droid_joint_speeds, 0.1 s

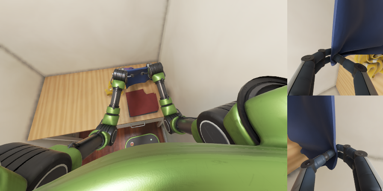R joints -6 8 104 -2 -91 5, 666 -178 1139, 88 0 -48, 48 0 88, 1, tips 0 -8 142, 12 10 146, -12 10 148. L joints -23 13 98 -8 -91 22, 663 43 1139, 88 0 -48, -48 0 -88, 1, tips 0 4 142, 12 -13 147, -12 -15 147. Torso joints 837. Base. Head -12 64. Camera 96 -14 1821, 43 -9 -90, -21 -98 0

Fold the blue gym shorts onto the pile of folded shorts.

[-0.01, -0.21, -0.05, 0.01, 0.20, 0.02, 1.00, 0.000, 0.000, 0.000, 0.000, 0.000, 0.000, 0.000, 0.000, 0.000, -0.06, -0.15, -0.07, 0.00, 0.11, 0.08, 1.00, 0.000, 0.000, 0.000, 0.000, 0.000, 0.000, 0.000, 0.000, 0.000, 0.000, 0.000, 0.000, 0.00, 0.00, 0.00]
